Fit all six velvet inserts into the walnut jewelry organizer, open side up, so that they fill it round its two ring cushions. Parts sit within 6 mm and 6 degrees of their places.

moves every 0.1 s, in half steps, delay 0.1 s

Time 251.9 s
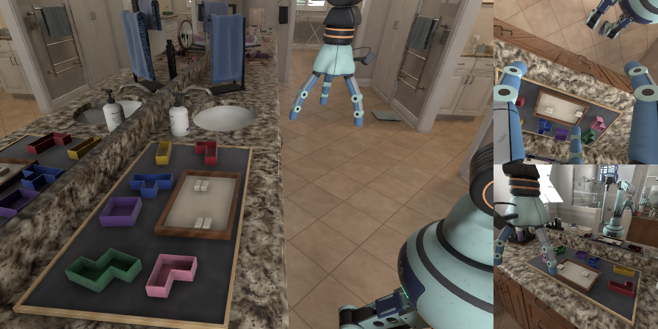C532 R548558406500600500479500402142t500418647i571541647m429541647e617477357

hold
B502498501
B507494503
B514487505
B521481508
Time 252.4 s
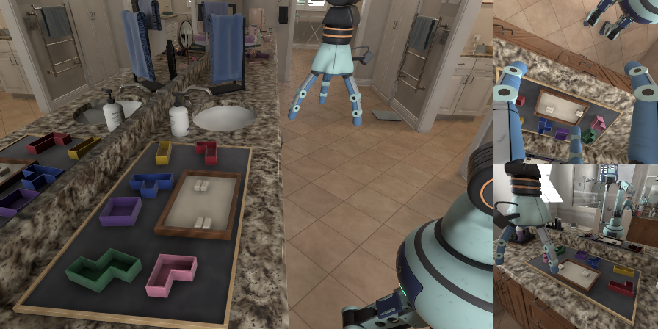C532 R546558407500600500480500402142t500418647i571541647m429541647e616477358

B526476510
B531472512
B535469513
B537467514
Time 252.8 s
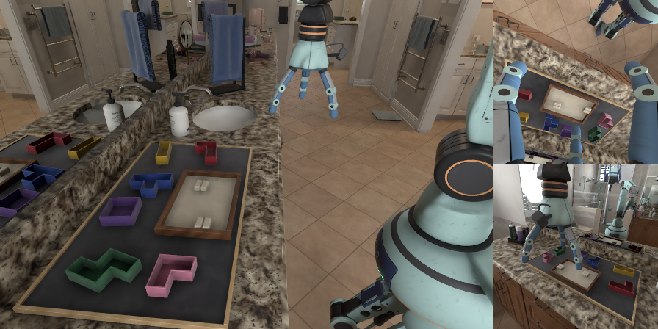C532 R535558418500600500483500401142t500418647i571541647m429541647e607477370

B537466515
B537467515
B535469514
B533471513
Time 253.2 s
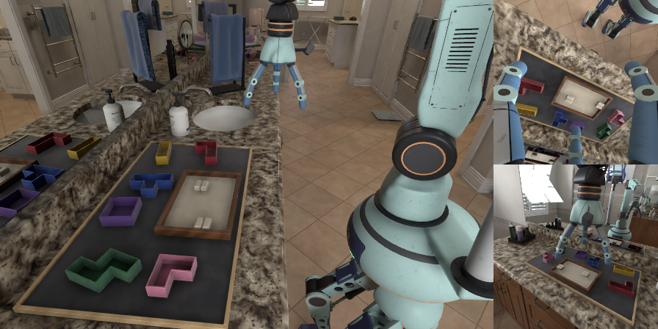C532 R517558434500600500488500401142t500418647i571541647m429541647e590477391

B528475511
B522480508
B516485506
B509491504
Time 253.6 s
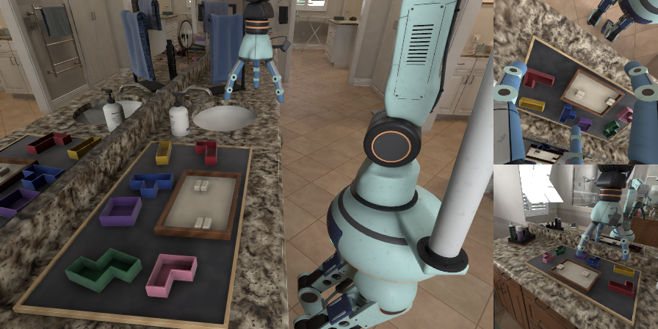C532 R506558442500600500491500400142t500418647i571541647m429541647e582477400

hold
hold
R487508482t500502500i498499500m502499500 B500500500
R462522470500498500500t500512500i490494500m510494500
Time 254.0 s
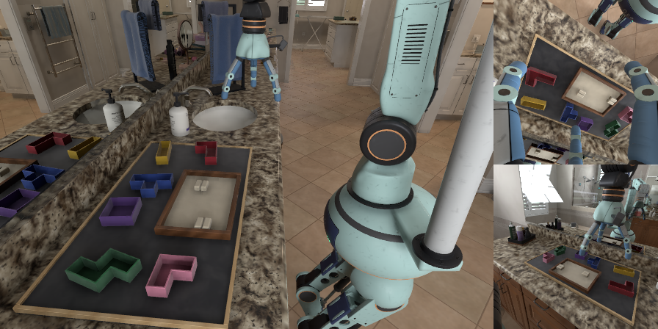C532 R504558441500600500491500400142t500419647i570541647m430541647e579477402

R438536457i490494500m510494500
R424542442500496500500t500510499i491495499m509495499
R415548429t500507499i491495499m509495499
R408552425499496503500t500506500i490495500m510495500
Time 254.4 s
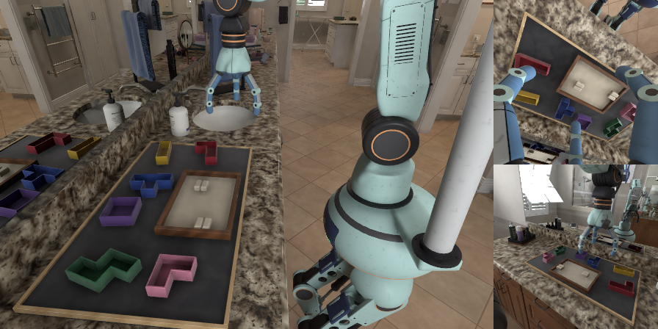C532 R488567430501600501493501400118t500432646i558533647m442533647e567479407

R405554427499494503500t500506500i489494500m511494500
R406554424498494501500t500506500i489494500m511494500
R406554424498496501500t500507500i490494500m510494500
R407554426499496503500t500508500i490494500m510494500
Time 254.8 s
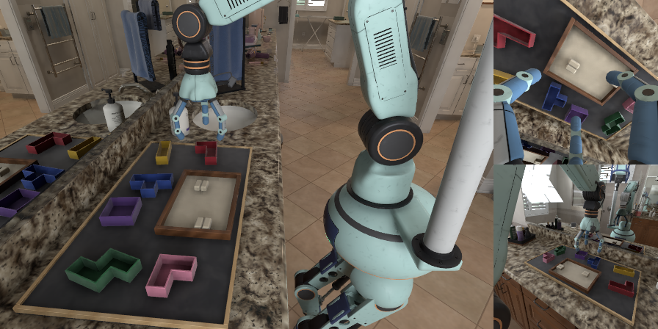C532 R468579414501600501497501400094t500440646i545526646m455526647e548486406

R406556424499496503500t500508500i490494500m510494500
R407554426499496503500t500509500i490494500m510494500
R407552426499494503500t500509500i490494500m510494500
R407554426t500510500i490494500m510494500
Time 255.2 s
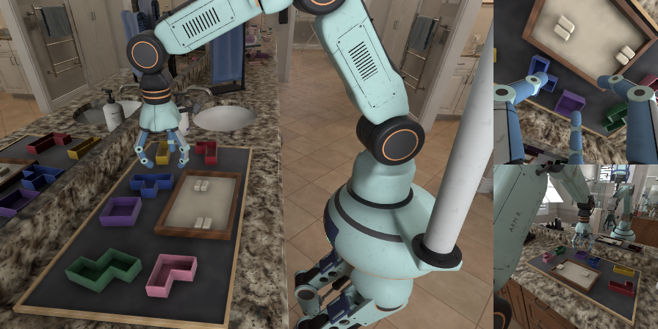C532 R447591398501600501501501400069t500450646i534520647m466520647e528498401

R407556426498496501500t500512500i490494500m510494500
R410554429498494501500t500512500i490494500m510494500
R425554439t500512500i490494500m510494500
R441552454499498503500t500512500i491495500m509495500
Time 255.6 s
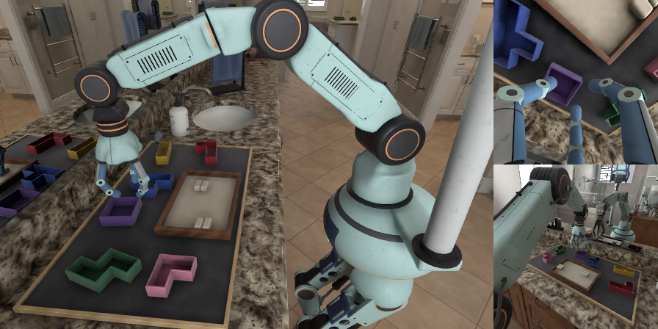C532 R428603382502600501504501400042t500465647i523513647m477513647e510518393

R461544472499498503500t500512500i495497500m505497500
R479534486t500512500i496498500m504498500
R493518495t500501500i497498499m503498499
R497506499t500499500i497498499m503498499
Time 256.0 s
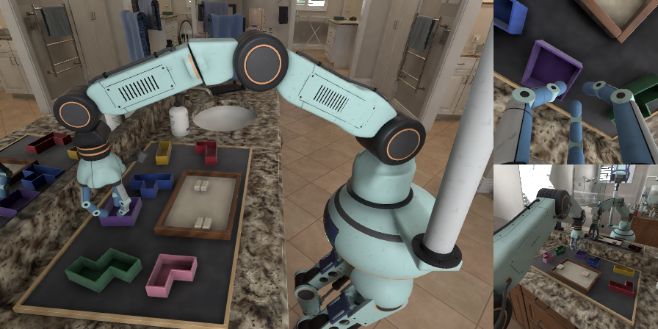C532 R422610378501600501505501400025t500477647i517510647m483510647e505527391

Rt500501499m502499499
Rt500504500
hold
hold
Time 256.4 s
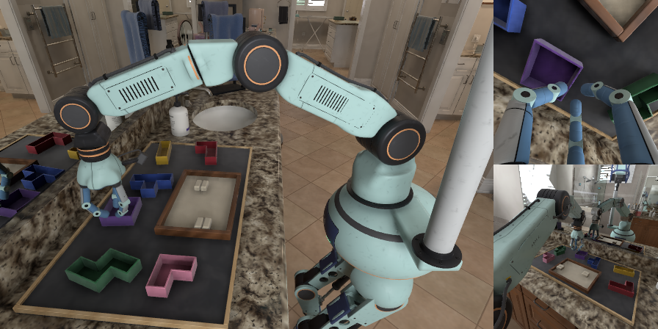C532 R422611378500600501505500400021t500478646i515509646m485509646e505527391

R497508504t500503500i501501501m499501501
R493522508498500501500t500501500i499500500m501500500
R493530508i501500500m499500500
R497530504t500501500i501500500m499500500
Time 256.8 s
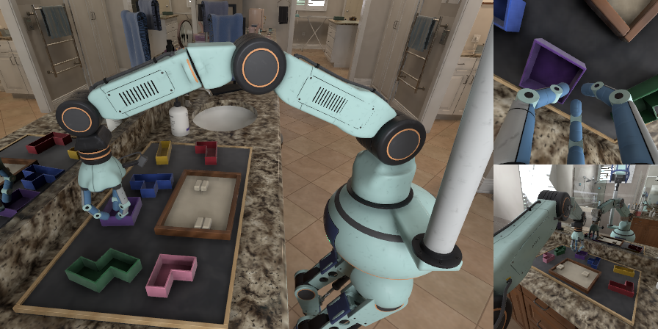C532 R421615380500600500505500400020t500480647i515509646m485509646e504529392

R500524500
R500516500
R500508500
hold
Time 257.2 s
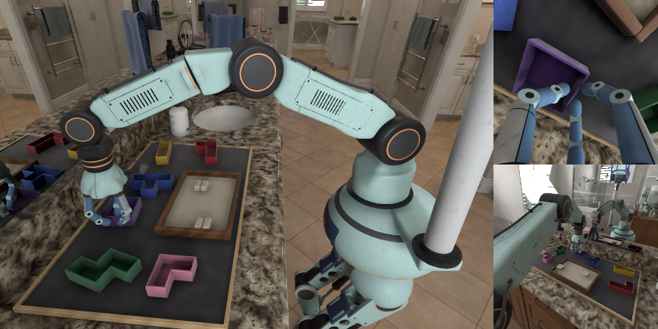C532 R421618380500600500505500400021t500481646i516509646m484509646e503530391

R500500500
hold
Rt500501500i499500500
Rt500505500i496498500m504498500
hold
Rt500505500i496498500
Rt500505500i496498500m504498500
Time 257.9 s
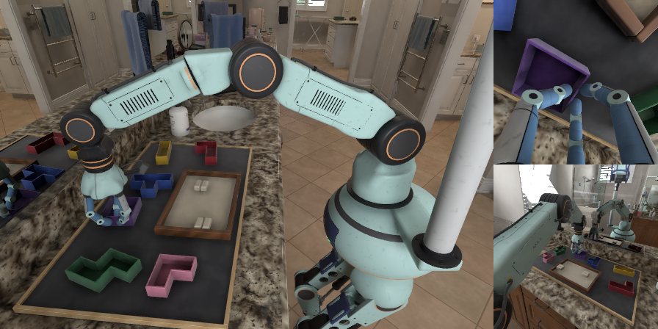C532 R421618380500600500505500400013t500486646i513507646m487508646e503531391

Rt500505500i496498500m504498500
Rt500505500i496498500m504498500
Rt500499500i496497500m504497500
Rt500499500i495497500m499500500
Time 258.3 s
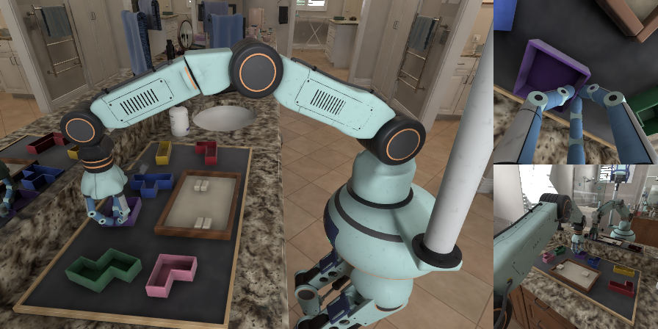C532 R421618380500600500505500400006t500489647i509506647m490506647e503531391

Ri495496499
Rt500508496i492495494m508495495
Rt500520489i479487483m523487484
Rt500529480i470481470m533481471
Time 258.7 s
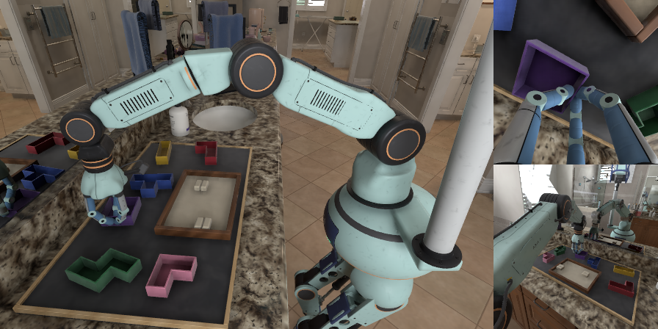C532 R421618380500600500505500400001t500489647i505504646m492505646e503531391

R500494500t500530479i468480468m533480468
R500482500i468480467
R504462503
R509442504
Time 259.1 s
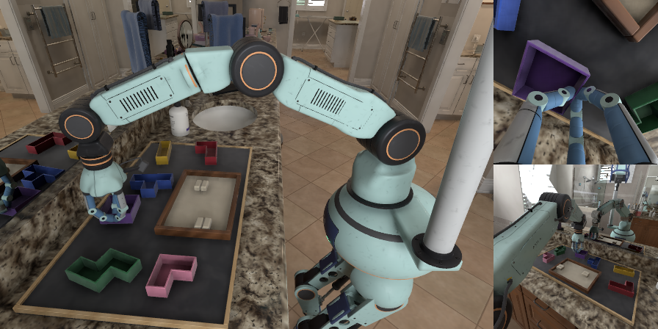C532 R421616380500600500505500400000t500491646i504504645m495504645e504530392

R539442520500504500500
R580460543500506500500
R608476558500506500500
R618490561502506499500
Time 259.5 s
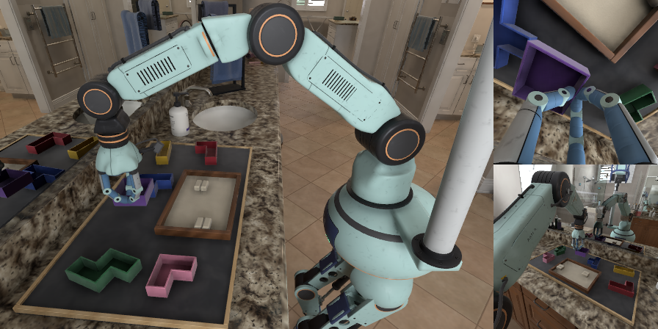C532 R437605388499600499502499400000t500491646i504504645m495504645e517509397

R617498560501508497500
R616500560501508497500
R615500563502506499500
R616502560501506497500
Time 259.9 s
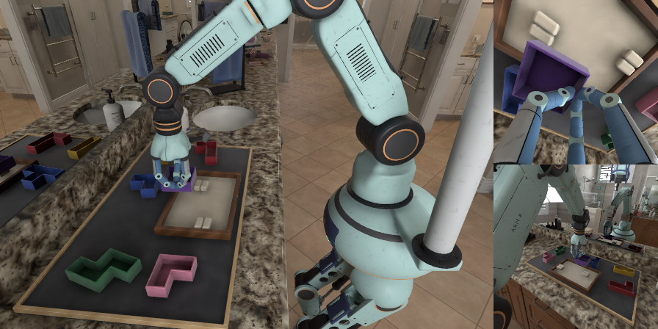C532 R462605401499600500496500400000t500491646i504504645m495504645e535493403

R606506554501506497500
R588514545501506497500
R562522534
R535528520501502497500
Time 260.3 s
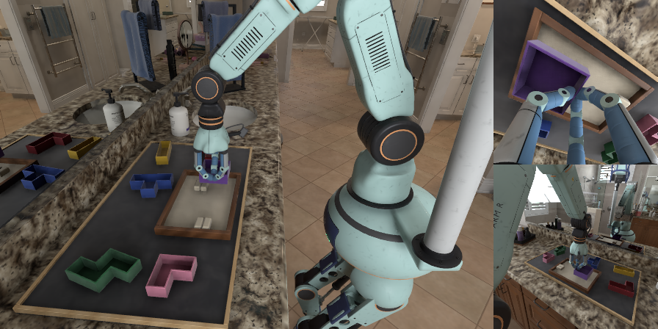C532 R482608411499600500492500400000t500491646i504504645m495504645e546487406

R515522508502502499500
hold
hold
hold
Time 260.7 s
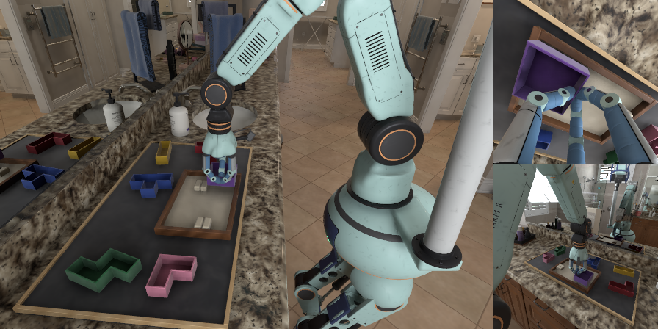C532 R484611412500600500491500400000t500491646i504504645m495504645e546487406

R498502501
R496506504499502498500
R496508504
R496508502
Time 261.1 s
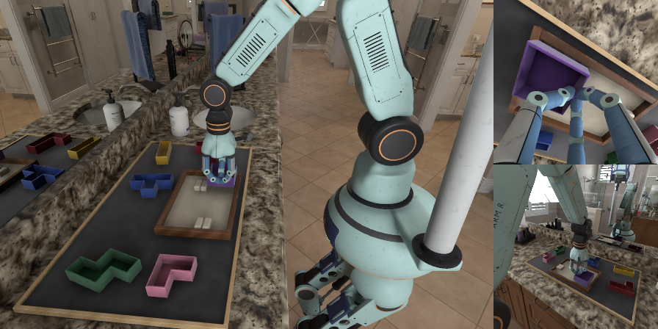C532 R484611412501600500490500400000t500491646i504504645m495504645e545487406

R498508501
R500508500
R500508500
R500508500
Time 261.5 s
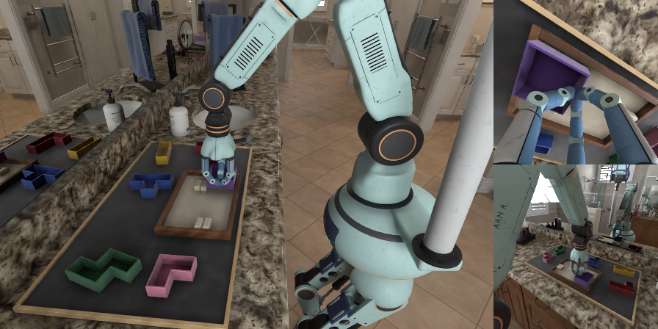C532 R483613412501600500490500400000t500491646i504504645m495504645e543488407

R500508500
R500510500
R503510501
R501510502
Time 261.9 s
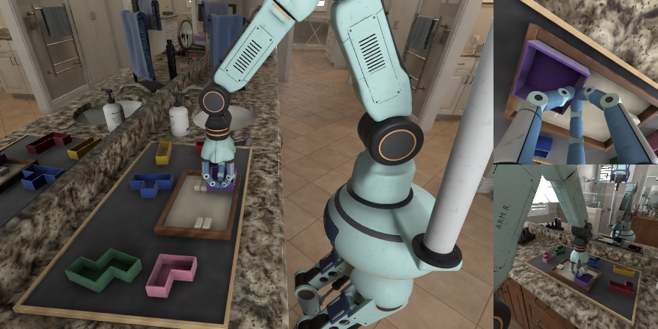C532 R484616412501600500490500400000t500491646i504504645m495504645e542489407

R501510502
R500508500
R500504500
R500502500
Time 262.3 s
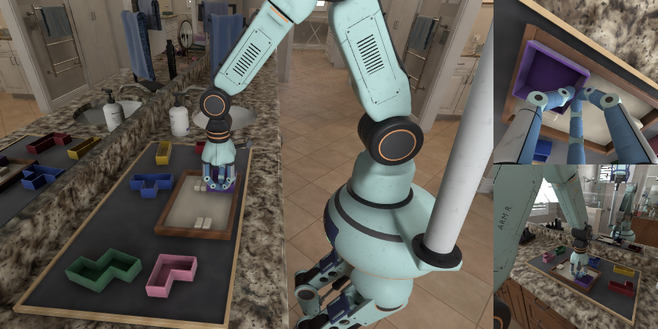C532 R484617413501600500490500400000t500491646i504504645m495504645e541489407

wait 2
Rt500521487i476485479m524485480
Rt500506497i492495495m508495495
Rt500499500i501501500m499501500
Rt500497500i503502500m497502500
Rt500495500i505503500m496502500
Rt500492499i508503500m494503500
Rt500493500i508503501m493502501
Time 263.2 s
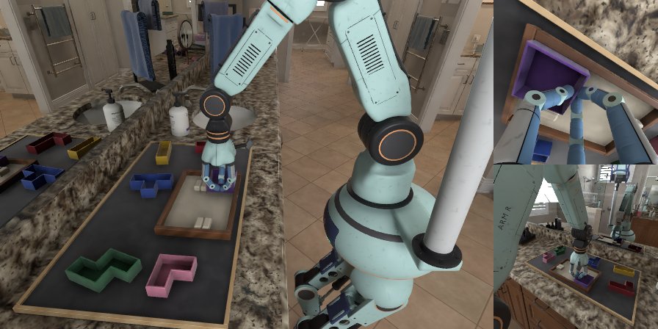C532 R484617413501600500490500400005t500488646i507506646m492506645e541490407

Rt500497500
R500498500m497501501
R500488500
R498476501500502500500m499501501
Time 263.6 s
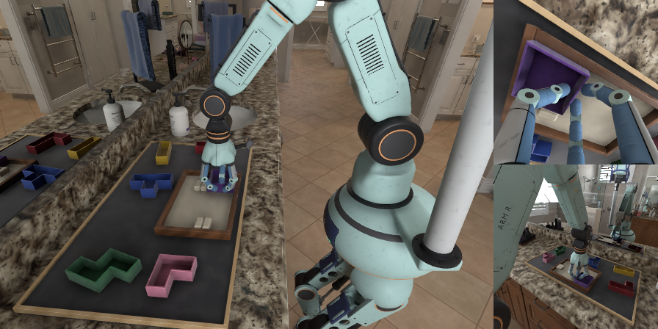C532 R484617413501600500490500400018t500482646i515509646m485508646e541489407

R491458509500512500500
R478450522500522500500
R459462543500534500500
R443478560500542500500
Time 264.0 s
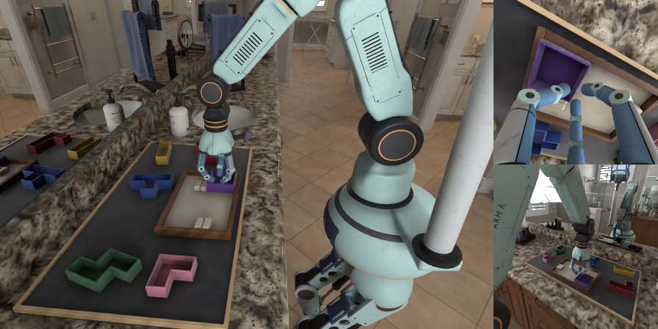C532 R480608416500600500479500402019t500482646i515509646m485509647e543488408

R435492566500548500500
R435498566500548500500
R436500568500548500500
R436500568501548502500
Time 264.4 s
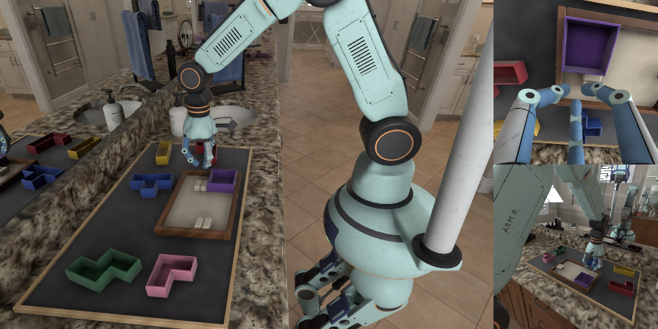C532 R466606431501600499445500416019t500482646i515509646m485509647e534495414

R436502568503548501500
R435502566503548501500
R435500566501548502500
R437500566501548502500
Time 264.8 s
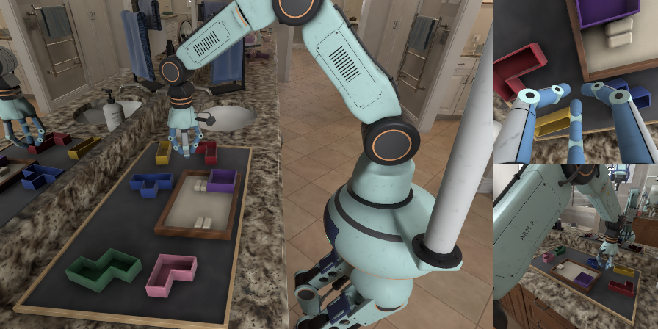C532 R452606446501600500419501442019t500482646i515509646m485509647e523505422

R437504566501546502500
R439508562501544502500
R450514552501538502500
R461518542501532502500
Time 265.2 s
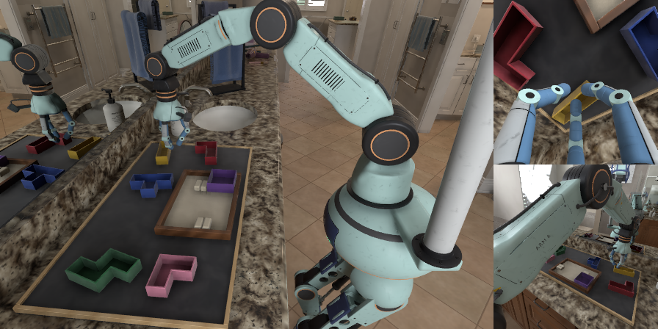C532 R440607459500600500405500470019t500482646i515509646m485509647e516515428

R477520525501522502500
R488520511500514500500
R496512504500508500500
hold
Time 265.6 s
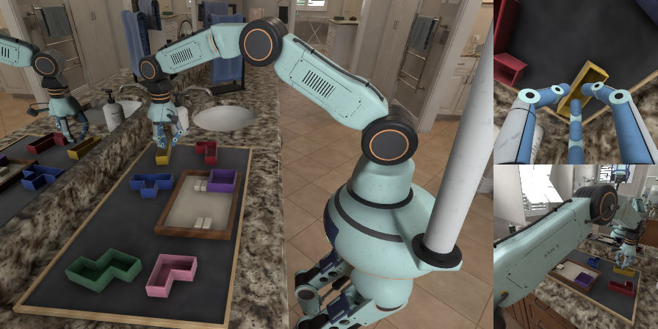C532 R434611465500600500401500488019t500482646i515509646m485509647e511525432

R500500500
hold
R500502500
R497510504500498500500
R496520506
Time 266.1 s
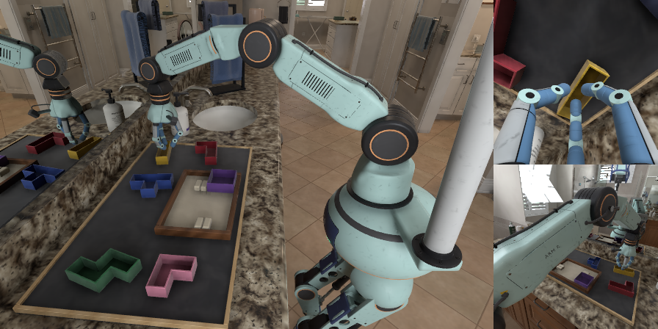C532 R434612465500600500401500489019t500482646i515509646m485509647e510526432

R497526504
R498526501
R500520500
R500512500
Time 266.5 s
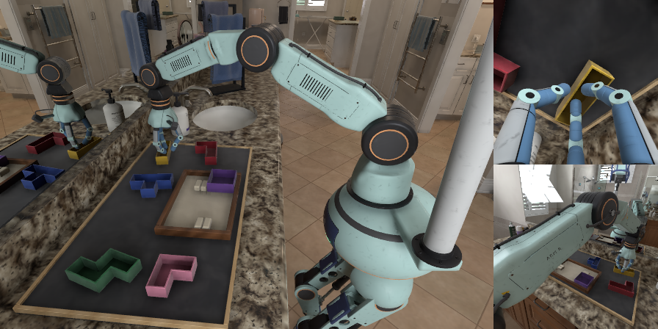C532 R434617466500600500401500488019t500482646i515509646m485509647e509528433

hold
R500500500
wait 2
Rt500504501i496497500m504497500
hold
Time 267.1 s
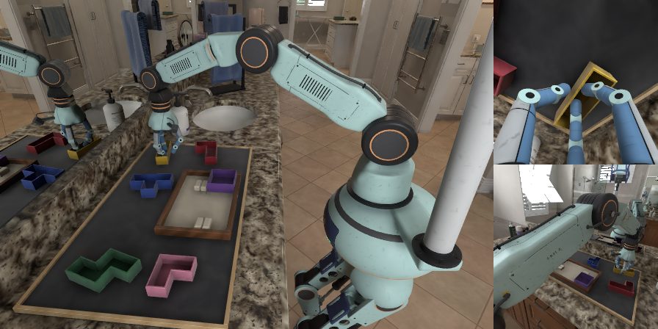C532 R434618466500600500401500488019t500482646i515509646m485509647e509528433

Rt500504500m505497500
Rt500506500i496497500m505497500
Rt500506500i496498500m505497500
Rt500505500i496498500m505497500
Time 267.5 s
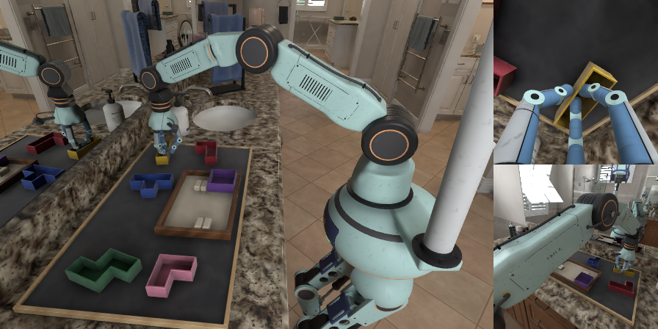C532 R434618466500600500401500488009t500487647i511506647m489506647e509528433

Rt500500499i495497499m501499499
Ri495497500
Rt500502499m502498499
Rt500516492i486491490m517490489
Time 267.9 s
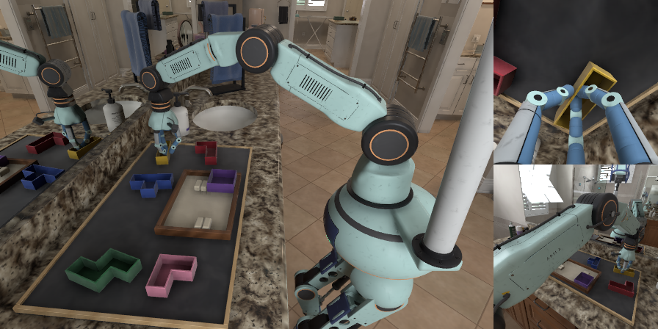C532 R434618466500600500401500488004t500488647i507505647m492505647e509528433

Rt500527484i474484476m530483476
Rt500532477i467480465m536479465
R500498500
R500488500t500529479
